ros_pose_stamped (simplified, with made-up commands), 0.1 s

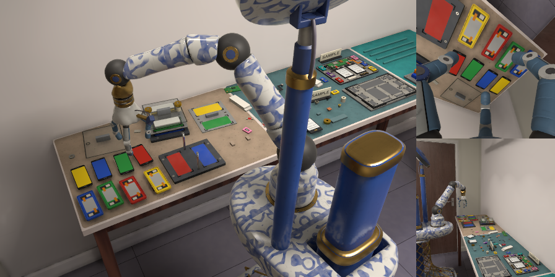R 447 340 210, 0 0 -100, 5 100 0, 88, tips 0 -53 147, 45 26 147, -45 26 147. Base. Camera -533 664 1046, 65 -40 -64, -56 -83 -4
pose: {position: {x: 0.4467, y: 0.3399, z: 0.2101}, orientation: {x: -0.024, y: -1.000, z: -0.002, w: 0.002}}
gripper: {position: 0.0884}
thumb: {thumb_x: 0.0000, thumb_y: -0.0527, thumb_z: 0.1467}
index: {index_x: 0.0448, index_y: 0.0258, index_z: 0.1469}
middle: {middle_x: -0.0453, middle_y: 0.0260, middle_z: 0.1466}
base: {forward: 0.0000, left: 0.0000, turn_left: 0.000}

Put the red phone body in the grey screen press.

pose: {position: {x: 0.4450, y: 0.3717, z: 0.1554}, orientation: {x: -0.024, y: -1.000, z: -0.006, w: -0.001}}
gripper: {position: 0.0891}
thumb: {thumb_x: 0.0000, thumb_y: -0.0529, thumb_z: 0.1470}
index: {index_x: 0.0452, index_y: 0.0259, index_z: 0.1469}
middle: {middle_x: -0.0457, middle_y: 0.0260, middle_z: 0.1468}
